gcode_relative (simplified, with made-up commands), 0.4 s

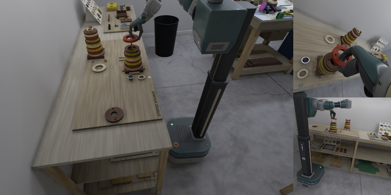R 427 -190 1117, 1 0 -100, 92 -40 1, 16, tips 15 32 123, 24 63 125, 7 64 125, -10 43 56, -22 42 51. Base. Camera 416 816 1584, -3 -70 -71, -100 6 -1

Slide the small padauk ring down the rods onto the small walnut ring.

G91 G1 X0.1 Y2.3 Z-13.8 A-0.8 B-1.0 C-3.0 S1.1
